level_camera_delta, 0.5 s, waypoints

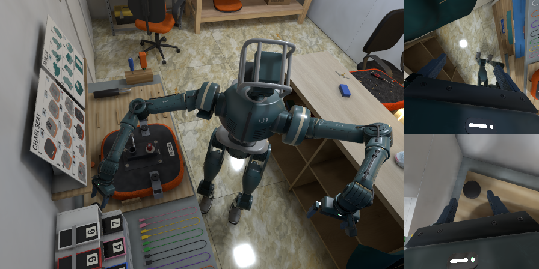R -405 1179 515, -35 87 -36, -72 0 69, 68. L 510 892 339, 0 100 0, -95 0 31, 110. Base. Camera 1277, 6 78 62, 100 -7 0

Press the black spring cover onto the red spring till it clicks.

R496503501501500500500 L501501500 B500500500
